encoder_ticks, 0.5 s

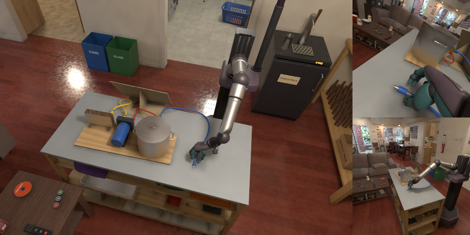R joints -1 73 -7 56 133 -49 -53, 727 -148 54, 23 -6 -97, -3 -100 5, 35, tips 15 22 125, 24 71 125, 6 71 125, -10 40 66, -21 39 59. Torso joints 750. Base. Camera 1538 -135 1325, -65 -13 -75, -24 97 4
2034,2880,1968,2688,3562,1488,1447,35,15,22,125,24,71,125,6,71,125,-10,40,66,-21,39,59,750,0,0,2048

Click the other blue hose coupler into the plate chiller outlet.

2050,2950,1975,2616,3551,1499,1444,34,15,22,125,24,72,125,7,71,125,-10,40,66,-21,39,59,750,0,0,2048
